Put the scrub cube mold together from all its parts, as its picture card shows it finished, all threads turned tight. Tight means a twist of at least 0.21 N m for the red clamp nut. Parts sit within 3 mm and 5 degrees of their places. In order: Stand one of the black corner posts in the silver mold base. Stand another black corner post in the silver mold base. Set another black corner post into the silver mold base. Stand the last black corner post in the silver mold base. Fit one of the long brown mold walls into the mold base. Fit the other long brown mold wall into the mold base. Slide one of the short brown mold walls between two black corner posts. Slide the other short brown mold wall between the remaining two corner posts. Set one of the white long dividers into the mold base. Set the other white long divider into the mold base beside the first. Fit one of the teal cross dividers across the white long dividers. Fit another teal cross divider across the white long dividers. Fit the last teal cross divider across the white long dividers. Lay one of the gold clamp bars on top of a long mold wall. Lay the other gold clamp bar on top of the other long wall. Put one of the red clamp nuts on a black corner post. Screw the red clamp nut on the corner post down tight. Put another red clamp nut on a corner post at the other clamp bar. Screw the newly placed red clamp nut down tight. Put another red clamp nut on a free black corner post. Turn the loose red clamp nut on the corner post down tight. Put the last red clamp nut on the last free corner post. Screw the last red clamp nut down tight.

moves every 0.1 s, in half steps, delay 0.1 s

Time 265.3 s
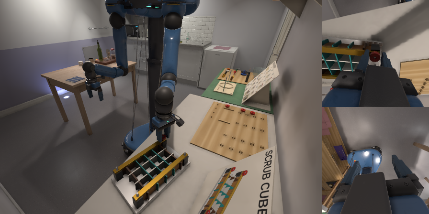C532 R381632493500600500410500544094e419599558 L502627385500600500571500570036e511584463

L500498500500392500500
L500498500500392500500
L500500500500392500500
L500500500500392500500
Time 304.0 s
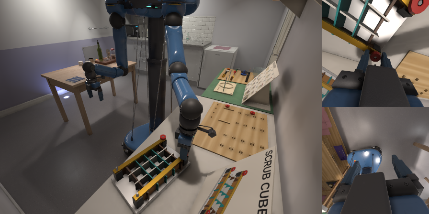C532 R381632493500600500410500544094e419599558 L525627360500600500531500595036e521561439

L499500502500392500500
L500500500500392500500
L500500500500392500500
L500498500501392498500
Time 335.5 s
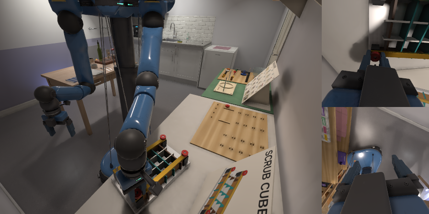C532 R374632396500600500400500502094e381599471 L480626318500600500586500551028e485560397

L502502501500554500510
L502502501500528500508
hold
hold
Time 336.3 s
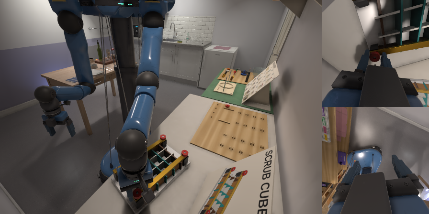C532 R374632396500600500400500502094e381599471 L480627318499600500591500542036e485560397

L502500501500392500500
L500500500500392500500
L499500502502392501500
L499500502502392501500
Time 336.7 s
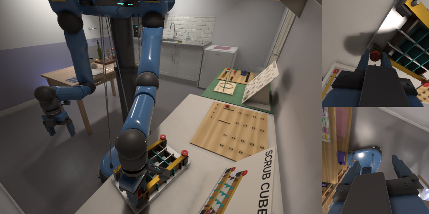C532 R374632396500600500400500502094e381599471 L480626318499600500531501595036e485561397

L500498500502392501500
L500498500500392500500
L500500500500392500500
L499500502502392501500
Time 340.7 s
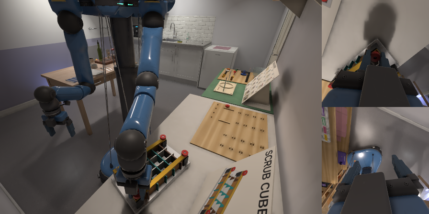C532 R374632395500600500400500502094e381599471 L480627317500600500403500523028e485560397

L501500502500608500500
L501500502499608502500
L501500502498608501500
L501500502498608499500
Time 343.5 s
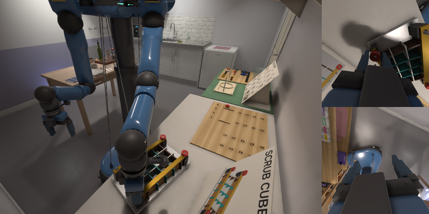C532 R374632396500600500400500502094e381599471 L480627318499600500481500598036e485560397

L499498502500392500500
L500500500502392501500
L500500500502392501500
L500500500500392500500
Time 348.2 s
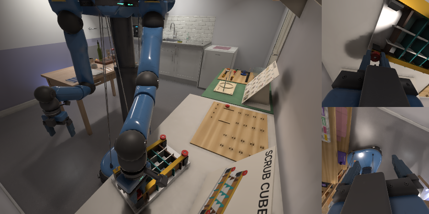C532 R374632396500600500400500502094e381599471 L480627318499600500558500581028e485560397

L501500502498582501500
L501500502499556502510
L501500502500528500508
hold
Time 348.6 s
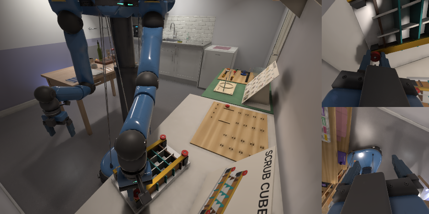C532 R374632396500600500400500502094e381599471 L480627318500600500597500522028e485560397

hold
L500498500499492502500
L500498500500454500500
L500500500500414500500
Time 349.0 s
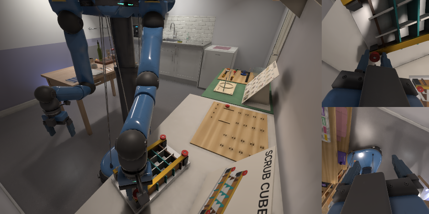C532 R374632396500600500400500502094e381599471 L480627318499600500598501521036e485560397

L500500500500396500500
L500500500500392500500
L500498500502392501500
L500498500502392501500
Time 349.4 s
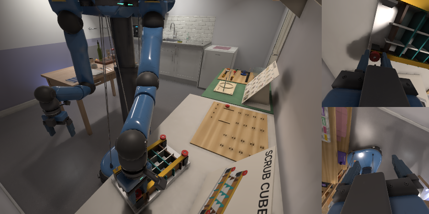C532 R374632396500600500400500502094e381599471 L480627318499600500559501581036e485561397

L500498500500392500500
L500500500500392500500
L499500502502392501500
L499500502502392501500
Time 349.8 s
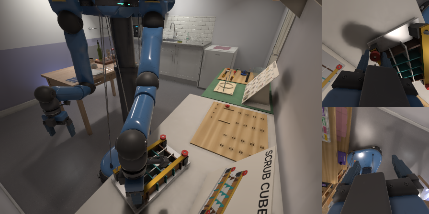C532 R374632396500600500400500502094e381599471 L480627318499600500481500598036e485561397

L500500500500392500500
L500500500500392500500
L500498500502392501500
L500498500502392501500
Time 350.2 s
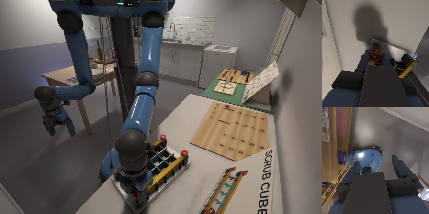C532 R374632396500600500400500502094e381599471 L480627318499600500415500552036e485561397

L500498500500392500500
L500500500500392500500
L499500502502392501500
L499500502502392501500
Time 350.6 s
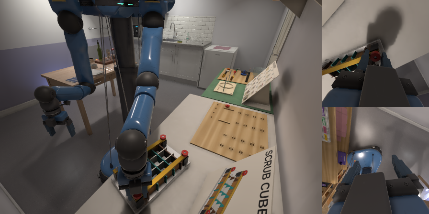C532 R374632396500600500400500502094e381599471 L480627318499600500404499473036e485560397

L500500500500392500500
L500498500500392500500
L500498500500392500500
L500500500502396501500
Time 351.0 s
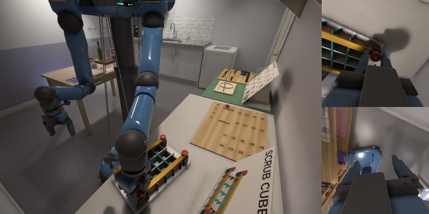C532 R374632396500600500400500502094e381599471 L480627318499600500455500411036e485561397

L500500500502418501500
L502498501500446500500
L502500501500472500500
L500500500
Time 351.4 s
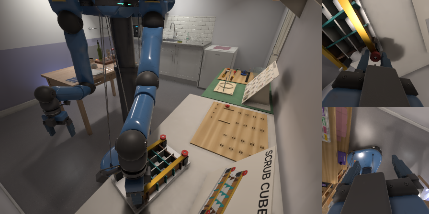C532 R374632396500600500400500502094e381599471 L480627318499600500515500401036e485560397

hold
L499498502500500500464
hold
L500500500
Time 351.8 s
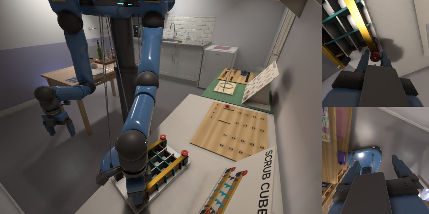C532 R374632396500600500400500502094e381599471 L480627318499600500519501402036e485560397

hold
hold
hold
L499500502500542500492
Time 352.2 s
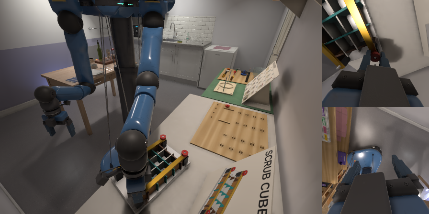C532 R374632396500600500400500502094e381599471 L480627318499600500519500402028e485560397

L499500502498584499500
L499500502498598499500
L499500502500600500500
L499500504500600500500
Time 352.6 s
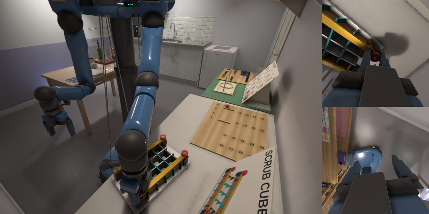C532 R374632395500600500400500502094e381599471 L480627317499600500470500404028e485560397

L499500504498600499500
L499500504498600499500
L499500504500600500500
L501500504500600500500
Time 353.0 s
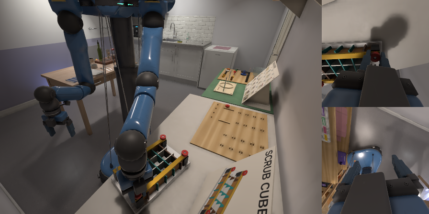C532 R374632395500600500400500502094e381599471 L480627317500600500409500459028e485560397

L501500504500600500500
L501500504500598500500
L501500504500598500500
L501500504500600500500
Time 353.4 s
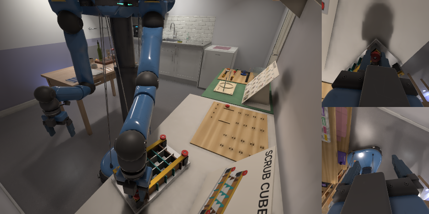C532 R374632396500600500400500502094e381599471 L480627317500600500405500532028e485560397

L501500504500600500500
L503500505500600500500
L503500505500600500500
L503500503499600502500
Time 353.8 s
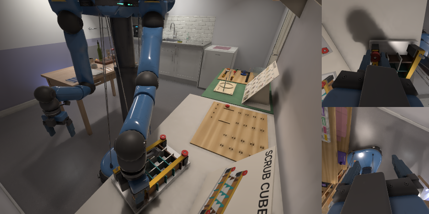C532 R374632396500600500400500502094e381599471 L480627317500600500453500588028e485560397

L503500503499596502500
L503500503498584499500
L503500503498570499500
L503500503498558499500
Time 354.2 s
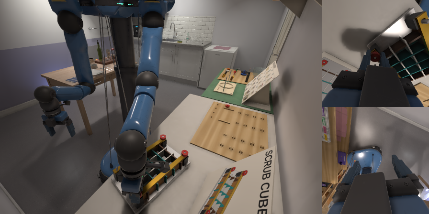C532 R374632396500600500400500502094e381599471 L480627318499600500518500598028e485560397

L503500503498550499500
L504500501500548500500
L504500501500548500500
L504500501498546499500
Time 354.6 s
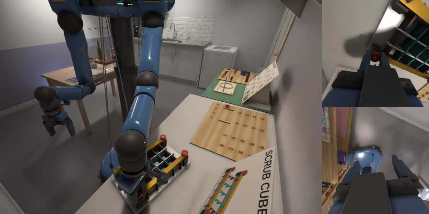C532 R374632396500600500400500502094e381599471 L480627318499600500554500584028e485560397

L504500501498546499500
L504500501500548500500
L502500501500546500500
L501500502500530500500
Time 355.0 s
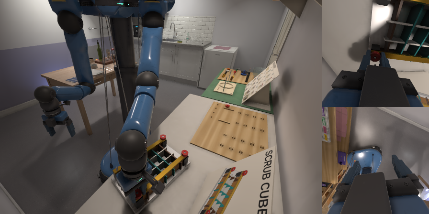C532 R374632396500600500400500502094e381599471 L480627318499600500578501562029e485560397

hold
hold
L501500502500504500510
L501500502500504500508
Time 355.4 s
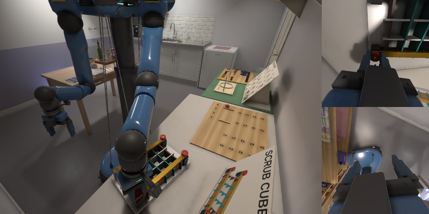C532 R374632396500600500400500502094e381599471 L480627318499600500583501556029e485560397

hold
hold
L502496501
L500482500
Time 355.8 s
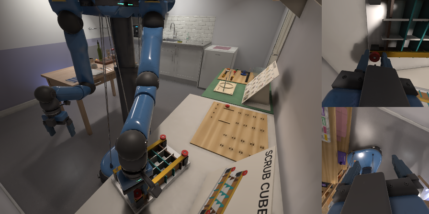C532 R374632396500600500400500502094e381599471 L480627318499600500584501554037e485560397

L500470500
L507472504
L516480509500498500500
L529490514500496500500
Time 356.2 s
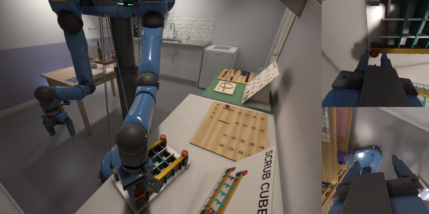C532 R374632396500600500400500502094e381599471 L481622318499600500584501554037e485561398

L539496517500494500500
L541500518500492500500
L540498520500490500500
L556500528500486500500
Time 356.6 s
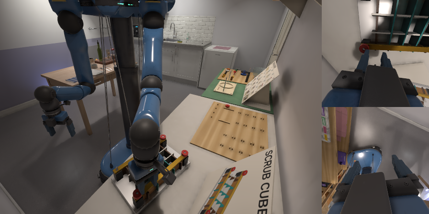C532 R374632396500600500400500502094e381599471 L489621322499600500581501559037e489566402

L575500536500482500500
L589500544502478499500
L597500548502474499500
L598500551500474500500
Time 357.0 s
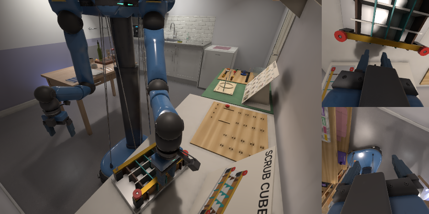C532 R374632396500600500400500502094e381599471 L507621330499600500571500570037e496573408

L596500550500476500500
L594500550500476500500
L595500552501474498500
L595500554501474498500
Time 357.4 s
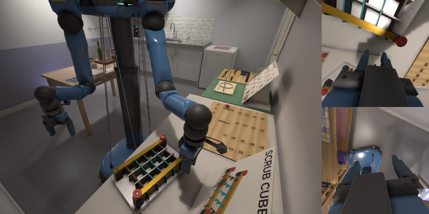C532 R374632396500600500400500502094e381599471 L528621341499600499556501583037e505578416

L595500554500474500500
L592500555502476501500
L592500555502476501500
L592500557501474498500
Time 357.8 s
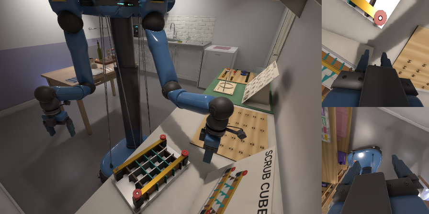C532 R374632396500600500400500502094e381599471 L549621353499600500539501592037e513581422

L591500559501474498500
L589500561500476500500
L586500562500476500500
L588500564501474498500
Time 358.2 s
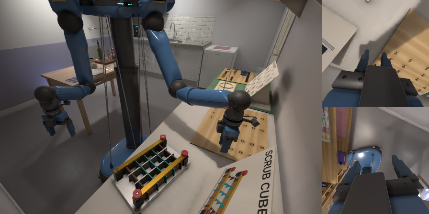C532 R374632396500600500400500502094e381599471 L569621367499600499521501598037e521581428

L588498564501474498500
L585498566500476500500
L582498569500476500500
L579500572501474498500
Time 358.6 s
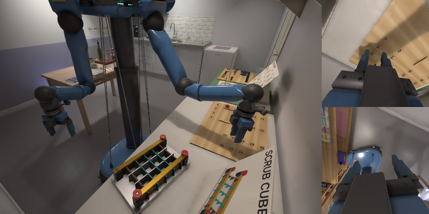C532 R374632396500600500400500502094e381599471 L588621381499600499501501600037e530580433

L579500574501474498500
L576500576500476500500
L573498579500476500500
L568500584502474499500
